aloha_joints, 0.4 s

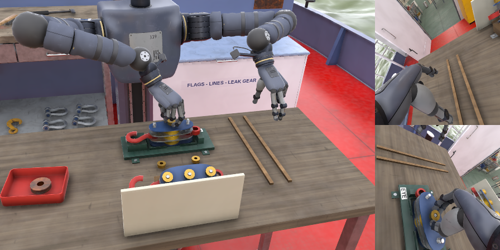R joints 116 30 -114 128 -116 50 -109, 419 -3 94, 0 0 -100, 75 66 0, 19, tips 15 29 124, 24 64 125, 6 62 125, -10 40 64, -21 39 58. L joints 106 69 -97 122 65 -75 64, 511 291 143, 2 0 -100, -99 -13 -2, 96, tips 16 12 123, 24 -106 124, 7 -106 126, -10 -40 66, -21 -39 60. Torso joints 638. Base. Camera 1387 -341 734, -78 32 -54, 35 93 4
[1.855, 1.211, -1.700, 2.137, 1.141, -1.313, 1.120, 1.00, 0.016, 0.012, 0.123, 0.024, -0.106, 0.124, 0.007, -0.106, 0.126, -0.010, -0.040, 0.066, -0.021, -0.039, 0.060, 2.022, 0.520, -1.990, 2.243, -2.017, 0.864, -1.907, 0.20, 0.015, 0.029, 0.124, 0.024, 0.064, 0.125, 0.006, 0.062, 0.125, -0.010, 0.040, 0.064, -0.021, 0.039, 0.058, 0.638, 0.000, 0.000, 0.000]

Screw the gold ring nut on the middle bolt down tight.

[1.851, 1.213, -1.703, 2.138, 1.136, -1.309, 1.121, 1.00, 0.015, 0.012, 0.123, 0.024, -0.106, 0.124, 0.007, -0.106, 0.126, -0.010, -0.040, 0.066, -0.021, -0.039, 0.059, 2.012, 0.263, -1.920, 2.209, -1.961, 1.404, -1.076, 0.04, 0.017, 0.040, 0.121, 0.023, 0.059, 0.123, 0.006, 0.058, 0.123, -0.010, 0.040, 0.059, -0.020, 0.039, 0.054, 0.640, 0.000, 0.000, 0.000]
